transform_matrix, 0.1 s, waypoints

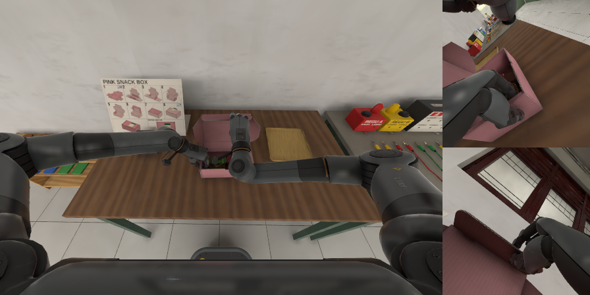R 589 -53 1023, 91 -1 -41, 41 -1 91, 0, tips 16 42 122, 25 59 125, 6 45 63, -14 43 56. L 489 90 833, 2 -4 -100, -5 100 -4, 0, tips 16 -36 124, 24 -57 123, 6 -46 61, -13 -42 57. Base. Head 0 52. Camera 121 0 1427, 62 0 -78, 0 -100 0
right matrix: 0.012 0.406 0.914 0.589 1.000 -0.008 -0.010 -0.053 0.003 0.914 -0.406 1.023; gripper: 0.000; thumb: 0.016 0.042 0.122; index: 0.025 0.059 0.125; middle: 0.006 0.045 0.063; ring: -0.014 0.043 0.056
left matrix: -0.999 -0.048 0.020 0.489 -0.049 0.998 -0.038 0.090 -0.019 -0.039 -0.999 0.833; gripper: 0.000; thumb: 0.016 -0.036 0.124; index: 0.024 -0.057 0.123; middle: 0.006 -0.046 0.061; ring: -0.013 -0.042 0.057
base: 0.000 0.000 0.000
head: 0.000 0.899

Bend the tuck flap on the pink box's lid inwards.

right matrix: 0.012 0.519 0.855 0.573 1.000 -0.004 -0.012 -0.053 -0.002 0.855 -0.519 1.032; thumb: 0.016 0.040 0.122; index: 0.025 0.060 0.125; ring: -0.013 0.043 0.056
left matrix: -0.999 -0.047 -0.001 0.486 -0.047 0.998 -0.034 0.092 0.002 -0.034 -0.999 0.816; thumb: 0.019 -0.052 0.119; index: 0.024 -0.048 0.121; middle: 0.006 -0.044 0.064; ring: -0.013 -0.041 0.057
base: 0.000 0.000 -0.001
